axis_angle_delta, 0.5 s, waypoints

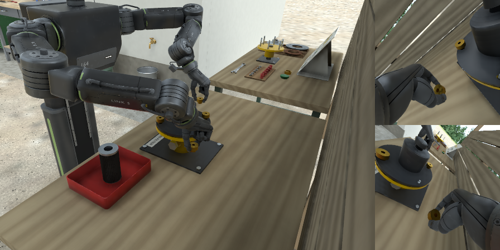R 632 -146 150, 0 0 -100, 23 97 0, 12, tips 13 21 104, 13 55 105, 6 37 53, -8 34 48, -18 34 44. L 484 168 129, 0 0 -100, -99 -12 0, 11, tips 13 -23 104, 12 -57 105, 6 -38 53, -8 -36 48, -18 -35 43. Base. Camera 906 -682 572, -42 75 -51, 86 51 4

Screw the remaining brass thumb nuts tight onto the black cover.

right position: -5.7 7.9 1.3; rotation: 0.00 0.01 1.00 32.7; gripper: 0.0; thumb: 0.1 1.5 -0.4; index: 0.2 -1.5 -0.5; middle: 0.0 0.0 0.0; ring: 0.0 0.0 0.1; little: 0.0 0.0 0.0
left position: -1.5 -4.9 3.3; rotation: 0.01 0.01 1.00 34.2; gripper: 0.0; thumb: 0.2 -1.6 -0.5; index: 0.2 1.5 -0.5; middle: 0.0 0.0 0.0; ring: 0.0 0.0 -0.1; little: 0.0 0.0 0.0
base: 0.0 0.0 0.0
